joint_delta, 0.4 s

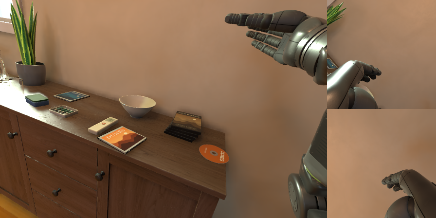R joints 107 50 -18 124 25 -94 119, 526 -322 438, 92 37 14, 34 -92 19, 96, tips 15 -12 123, 21 106 124, 4 106 125, -13 107 122, -28 104 102. L joints 80 37 0 105 88 -60 73, 565 198 340, 5 -100 8, -97 -7 -23, 96, tips 15 12 123, 21 -106 124, 4 -106 125, -13 -107 122, -28 -104 102. Torso joints 75. Camera 272 -40 362, 82 -44 -36, -41 -90 16

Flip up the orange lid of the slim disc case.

R494453543500475473455500 L508508497504504502505500 T490
